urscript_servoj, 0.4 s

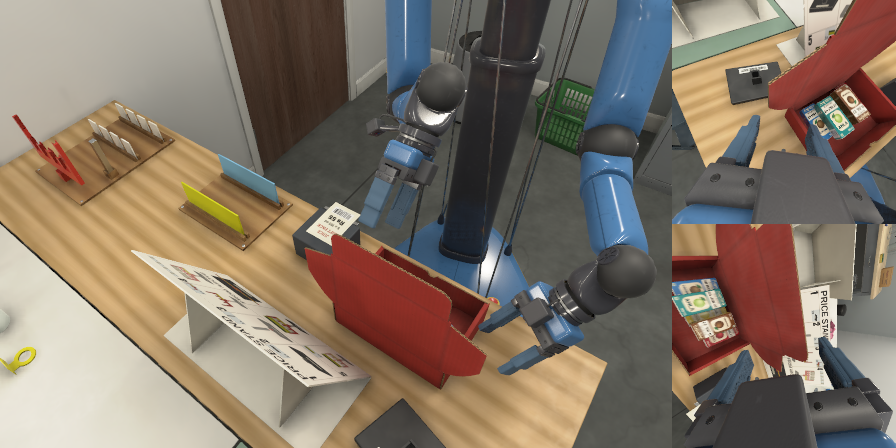R joints -25 11 124 -28 -98 -62, 553 -109 330, 67 -19 -71, 68 -20 70, 94. L joints 4 18 84 38 -80 -59, 632 117 176, 38 -58 -72, -83 -55 0, 66. Torso joints 775. Base. Camera 1035 41 905, -59 -29 -76, -37 93 -7
servoj([-0.4347, 0.1939, 2.1682, -0.4819, -1.7060, -1.0816]) # right
rq_move(0) # right
servoj([0.0642, 0.3220, 1.4641, 0.6556, -1.3907, -1.0341]) # left
rq_move(76) # left
set_torso([0.775])
set_base([0.000, 0.000, 0.0000])

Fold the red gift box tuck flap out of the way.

servoj([-0.3669, 0.1937, 1.9966, -0.4380, -1.5258, -1.0628]) # right
servoj([0.0640, 0.3226, 1.4627, 0.6554, -1.3901, -1.0343]) # left
set_base([0.000, 0.000, -0.0003])
